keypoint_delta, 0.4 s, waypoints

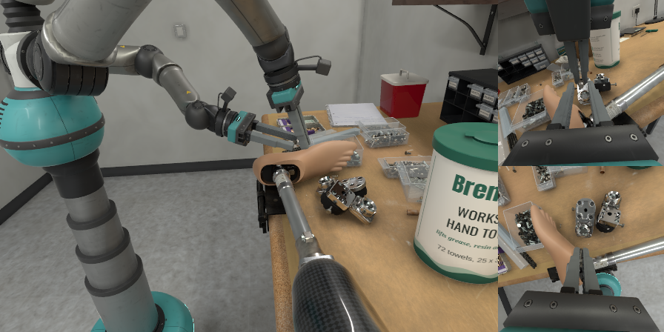R 103 274 631, 29 95 8, -36 19 -91, 5. L 73 275 643, 92 23 -31, -36 19 -91, 26. Camera 1311, -3 46 89, 100 8 0

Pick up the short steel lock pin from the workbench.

R500500500498501496502499504 L503501498
